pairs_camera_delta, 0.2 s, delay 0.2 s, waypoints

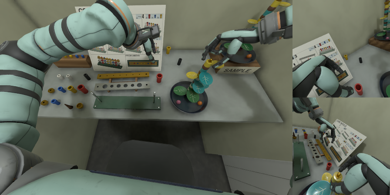R 213 -122 327, -32 62 72, -54 -74 41, 20, tips 12 17 105, 13 62 105, 6 38 58. L 28 -162 377, 44 45 77, -11 89 -45, 25, tips 13 -13 105, 13 -66 105, 5 -37 63. Base. Camera 465, -3 -46 -89

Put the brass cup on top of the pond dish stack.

R: position x=+30 y=-20 z=-12 rotation rx=+0.2 ry=-0.2 rz=+0.4 thumb thumb_x=+0 thumb_y=-1 thumb_z=+0 index index_x=+0 index_y=+0 index_z=+0 middle middle_x=+0 middle_y=-1 middle_z=+5 | L: position x=-46 y=+2 z=-10 rotation rx=-1.3 ry=+5.0 rz=+5.7 grip=-1 thumb thumb_x=+0 thumb_y=+0 thumb_z=+0 index index_x=+0 index_y=+0 index_z=+0 middle middle_x=+0 middle_y=+0 middle_z=+0 | base forward=+0 left=+0 turn_left=+0.0
